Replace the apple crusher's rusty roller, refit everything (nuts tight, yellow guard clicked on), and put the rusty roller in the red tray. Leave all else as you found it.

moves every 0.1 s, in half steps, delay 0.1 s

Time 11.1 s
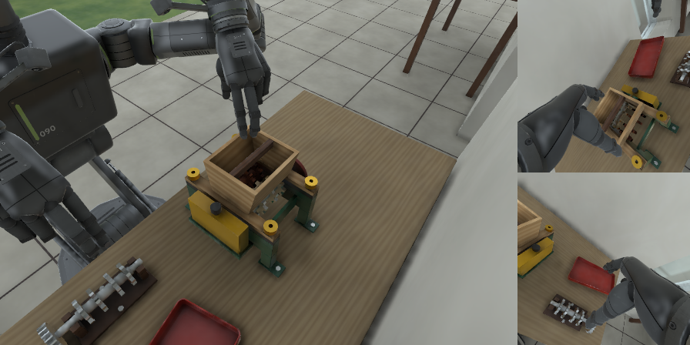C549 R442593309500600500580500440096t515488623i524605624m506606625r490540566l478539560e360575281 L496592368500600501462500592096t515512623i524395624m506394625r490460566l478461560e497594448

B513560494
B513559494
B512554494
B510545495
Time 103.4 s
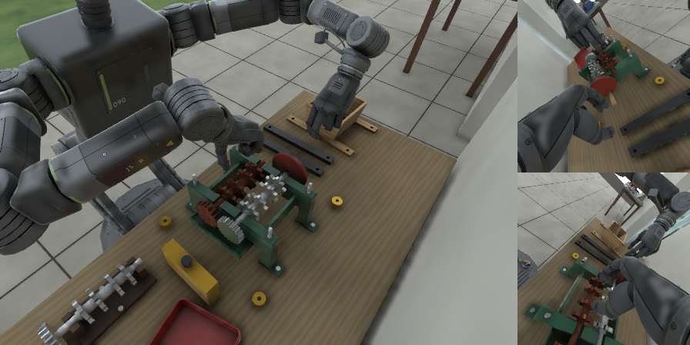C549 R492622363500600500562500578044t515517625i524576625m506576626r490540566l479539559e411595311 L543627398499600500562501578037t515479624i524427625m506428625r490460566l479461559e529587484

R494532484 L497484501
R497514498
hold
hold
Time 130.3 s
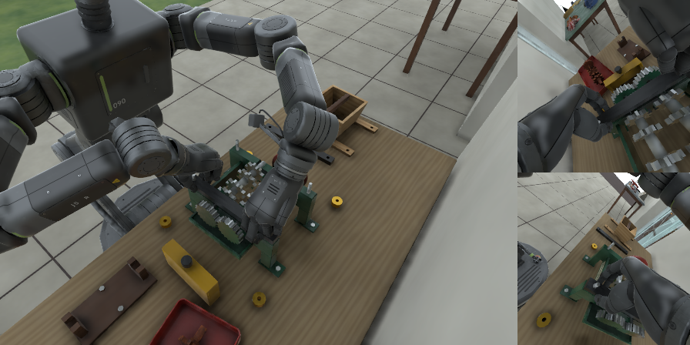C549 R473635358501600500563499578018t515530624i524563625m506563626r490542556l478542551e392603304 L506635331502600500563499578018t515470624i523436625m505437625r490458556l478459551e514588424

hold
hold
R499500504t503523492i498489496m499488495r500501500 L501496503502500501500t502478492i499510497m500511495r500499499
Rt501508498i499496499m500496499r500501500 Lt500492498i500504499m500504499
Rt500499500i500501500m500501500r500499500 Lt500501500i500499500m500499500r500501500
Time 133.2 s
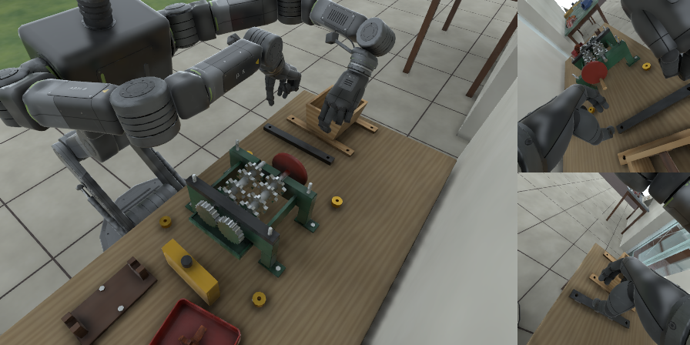C549 R519638437499600500562501578036t515521625i524572625m506573625r490541566l479539559e455589357 L553637410500600500562500578036t515479624i524428625m507428625r490460566l478461559e528592490

R494588501e504580501 L497588501
R494550501e502552501 L497548501
L497516501
R498500499 L496500499
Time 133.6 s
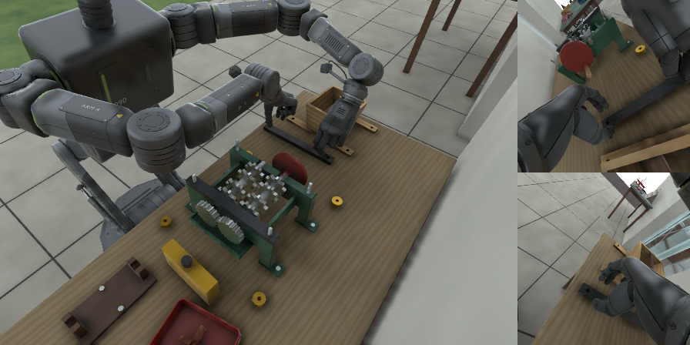C549 R519657438500600500562500578036t515521625i524572625m506573625r490541566l479539559e456604357 L553656410500600500562500578036t515479624i524428625m507428625r490460566l478461559e529599491

hold
hold
R498510496 L497510498500498500500
R497520493e498526499 L496522495
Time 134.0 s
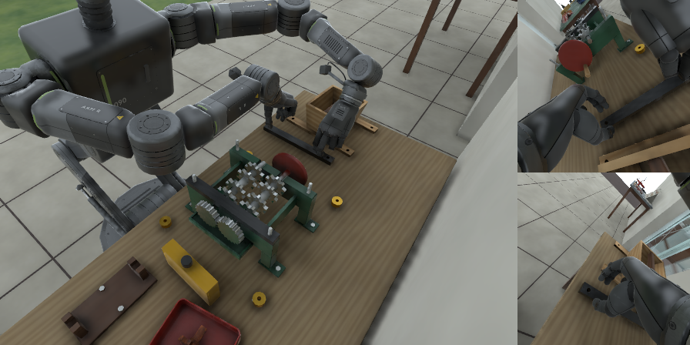C549 R519657438500600500562500578036t515521625i524572625m506573625r490541566l479539559e456604357 L553656410500600500562500578036t515479624i524428625m507428625r490460566l478461559e529599491

R497526493e497538501 L495528497
R497524498e498536503 L497524498
R496522499e499526504 L497520501
R496520499 L497520501
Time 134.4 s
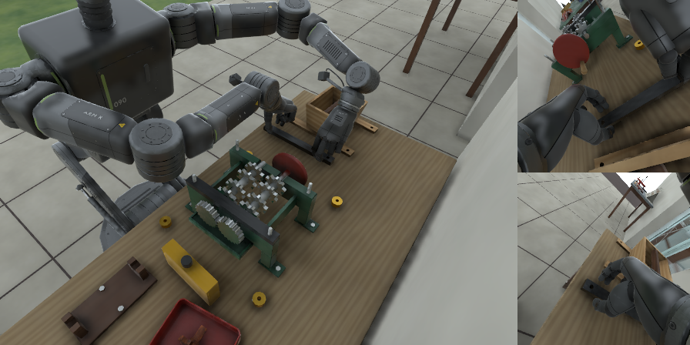C549 R519662437500600500562500578036t515521625i524572625m506573625r490541566l479539559e455610356 L553662410500600500562500579036t515479624i524428625m507428625r490460566l478461559e529601490

R497512501
hold
R497498501 L498496499500500500500
hold
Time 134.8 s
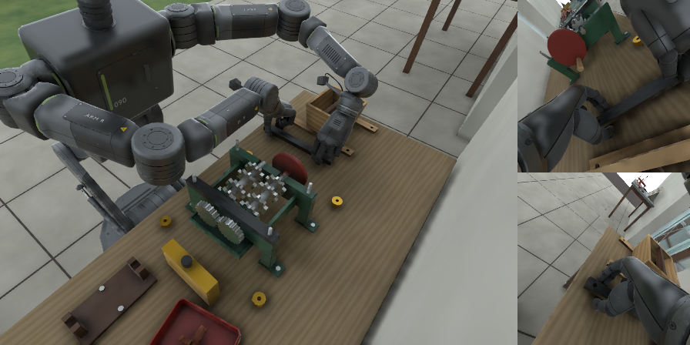C549 R519664437500600500562500578036t515521625i524572625m506573625r490541566l479539559e455612357 L553664410500600500562500579036t515479624i524428625m507428625r490460566l478461559e529602490

hold
Rt500506500i500495500m500495500 L496498499t500495500i500504500m500504500
hold
Ri500495500m500495500 L497498501t500495500i500504500m500504500
Rt500505500i500494500m500495500 Lt500496500i500504500m500504500
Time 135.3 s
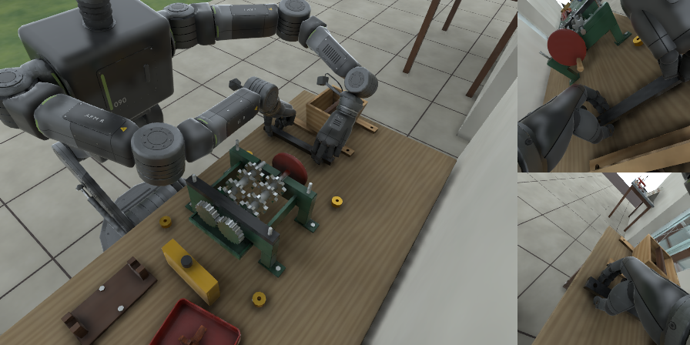C549 R519665437500600500562500578027t515526625i524568625m506568625r490541566l479539559e455612356 L553664410500600500562500579029t515475624i524432625m507431625r490460566l478461559e529602490

Rt500505500i500495500m500495500 Lt500496500i500504500m500504500
Ri500494500m500495500 Lt500496500i500504500m500504500
Rt500504499i499496499m500498499 Lt500499500i500505500m500504500
Rt501516495i498491497m500493497r500500498l500501498 Lt500495498i500502499m500502499
Rt503528489i498486495m499488494r500500497l501500497 Lt501483495i499508498m499507497r500499498l501500498
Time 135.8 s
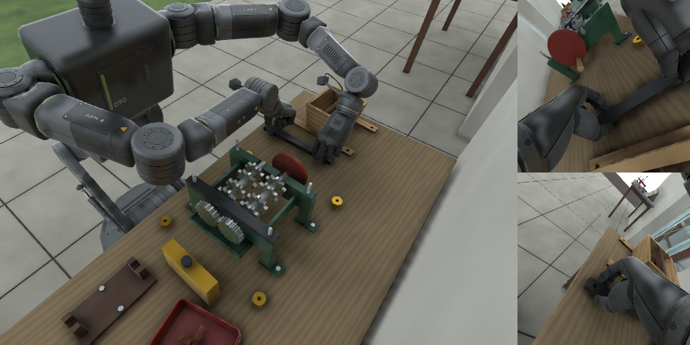C549 R519664437500600500562500578020t515529625i524564626m506565625r490541565l479539559e455611356 L553664410500600500562500579022t515472624i524436626m507436625r490460566l478461559e529602490

Rt503530487i498484494m499486493l501501497 Lt503471489i498512495m499511494r500500497
R498488499t503530487i498483494m499485493r500500497l501501497 L497488501t503470488i498514495m499513494l501499497
R498474499r500500497 L497474498t503470488i498515494m499514494r500500497
R497448498t503530488m500485494l500500498 L495446497i498515495r500500497l501500498
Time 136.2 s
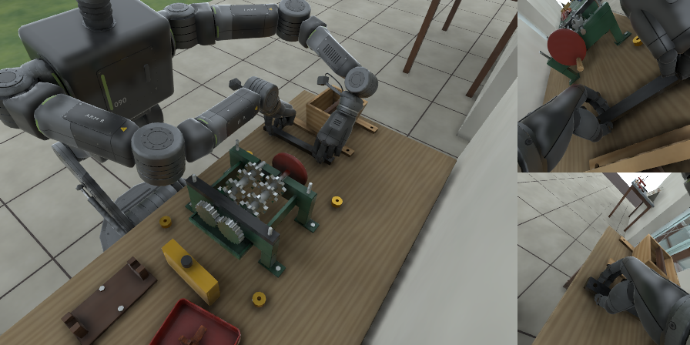C549 R519664437499600500562500578018t515531624i524564625m506564625r490541562l479540556e455611356 L553664410500600500562500579018t515469624i524436625m506436624r490460563l479460557e529602490

R493420496r500500497l500500498 L492418494l500500498e499468502
R490390493 L490390493r500500497l500500498e498458499
R489370491r500501497l500501498e497412493 L489372491e497452493
R486366486e491390492 L487364484r500499497l500499498e497452486
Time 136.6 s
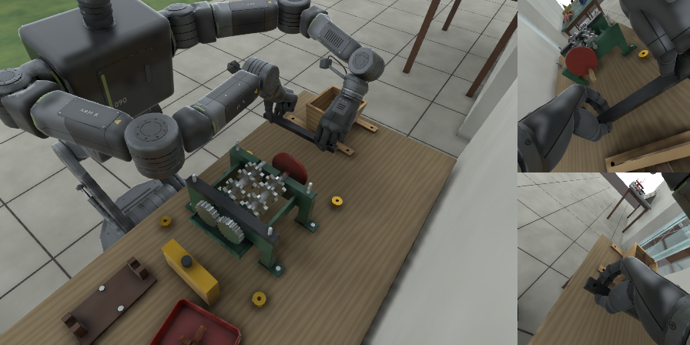C549 R518648436500600500562500578018t516530624i525563625m507564625r490541559l479540553e455604355 L552648409500600500562500579018t515470624i524437625m506436624r490460560l479460554e529597490

R482374476e482392488 L482374476e500454478
R476396457r500501498l500501499e470406473 L476396457e500458461
R467422434e459436451 L466422432r500499498l500499498e503462442
R456452408e451476426 L455452405e504474426
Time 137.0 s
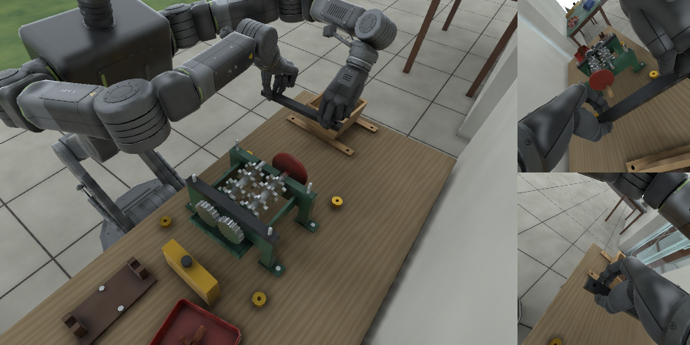C549 R515626430500600500562500578018t516530624i525563625m507564625r490542557l478541552e451584351 L549626403500600500562500579018t515470624i524437625m506436624r490459558l478459552e528588487

R448478388500500500500e443510409 L447476385e503484413
R444492376e433524402 L442492374r499498499e500488399
R442496374e424524405 L442496372500502500500e491490395
R442498379e421522416 L442496379e485492393
